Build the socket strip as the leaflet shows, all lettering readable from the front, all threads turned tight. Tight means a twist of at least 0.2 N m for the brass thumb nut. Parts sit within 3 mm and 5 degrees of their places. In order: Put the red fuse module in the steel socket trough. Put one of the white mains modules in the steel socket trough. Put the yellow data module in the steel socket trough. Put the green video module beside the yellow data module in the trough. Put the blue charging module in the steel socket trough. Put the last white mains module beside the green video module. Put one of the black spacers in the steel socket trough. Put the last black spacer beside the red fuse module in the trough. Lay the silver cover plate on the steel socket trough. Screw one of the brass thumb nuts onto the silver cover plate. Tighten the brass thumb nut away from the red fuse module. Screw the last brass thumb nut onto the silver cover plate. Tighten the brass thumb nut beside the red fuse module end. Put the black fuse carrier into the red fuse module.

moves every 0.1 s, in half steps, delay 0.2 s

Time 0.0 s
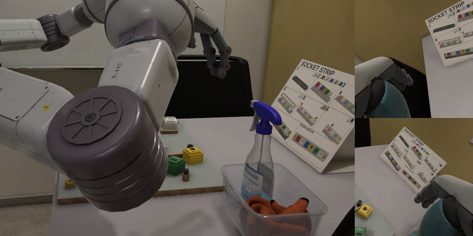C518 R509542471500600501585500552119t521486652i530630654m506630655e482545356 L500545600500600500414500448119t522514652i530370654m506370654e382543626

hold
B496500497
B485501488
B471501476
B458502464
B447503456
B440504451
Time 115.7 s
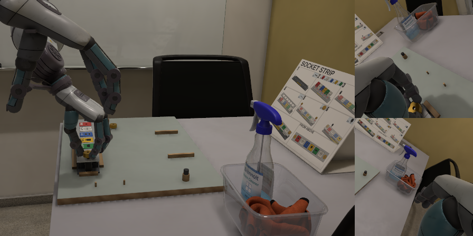C518 R456542400500600501597500524119t521486652i530630654m506630655e395545298 L445602487501600501401501516015t522460653i534425654m509425654e372503586

R500500500 L499502498496550501500e484470500
L499502498497542500500e496456483
L499500498498540501500
L500500500500540500500e500502500
L502500499500540500500e499556527
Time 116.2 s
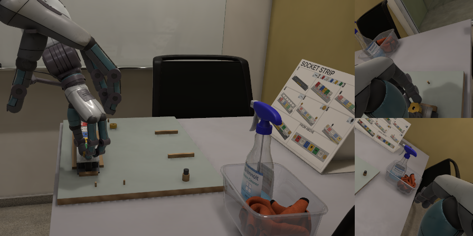C518 R456542400500600501597500524119t521486652i530630654m506630655e395545298 L445602487500600499424501565015t522460653i533425654m509425654e366494587

L502500499498544501500e499594540
L500500500498546501500e500604536
L500500500498546501500
L500500500500546500500
L501500502500554500500
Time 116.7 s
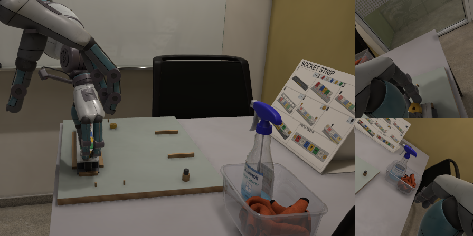C518 R456542400500600501597500524119t521486652i530630654m506630655e396546298 L446602487500600499456501590015t522460653i533425654m509426654e366514594

L501500502500568500500e536556484
Re497494500 L501500502500578500500
L500502500500590500500e563542454
L500502500501602502500
L502502499503612500500e583524425
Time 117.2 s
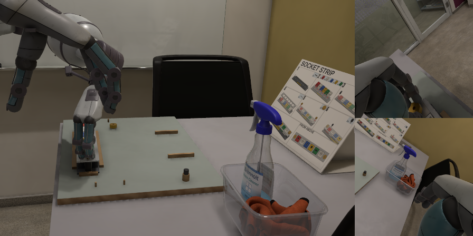C518 R456542400500600500597500524119t521486652i530630654m506630655e395544298 L446602487500600499510501600015t522460653i533425654m509425654e373525592

L502502499503614500500e585510414
L502500499503610500500e576498413
L500500500503602500500e564478417
L500502500504590499500e553476426
L500502500504576499500
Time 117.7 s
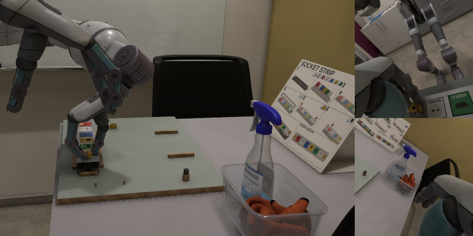C518 R456542400500600500597500524119t521486652i530630654m506630655e395545298 L446602486499600498593502537015t522460653i533425654m509425654e395531569

L501502502504558499500e526488459
L501502502504542499500
L500502503504526499500
hold
L500502503502502499500
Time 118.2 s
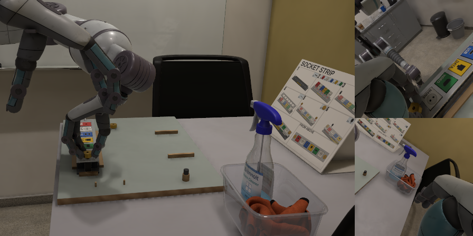C518 R456542399500600501597500524119t521486652i530630654m506630655e395545298 L446602486499600500599501489015t522460653i533425654m509426654e402528560

hold
Lt501485496
L501500502t500493498i499504499m500503499e502490496
L501496502t501500500i500499500m500500501e499482498
L500494503t500501500m500499500e501472494
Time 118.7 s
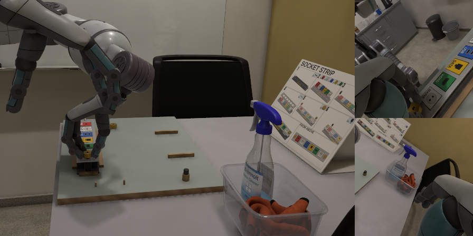C518 R456542399500600501597500524119t521486652i530630654m506630655e395545298 L446602486499600500599501488015t522460653i533425654m509426654e402528560

L500492503i500499500e499472496
L501492502500484500500t500500499m500499499e495482504
L501490502500462500500t500501500i500498500m500499500e488490517
L500494503500432500500t500505500i500494500m500494500e474502541
L500498503500406500500t500506501i500493500m500493500
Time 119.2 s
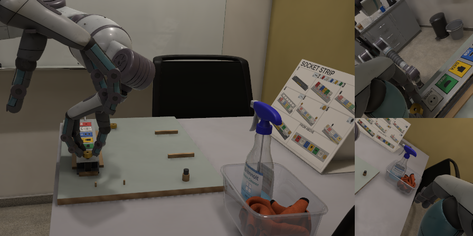C518 R456542399500600501597500524119t521486652i530630654m506630655e395545298 L446600486499600501600501501019t522462653i534423655m509423654e401522560

L500500503500390500500
L498500504498384501500e428510592
L497498503497382500500m500499500
L498498501497380500500e409480588
L498498501497388500500
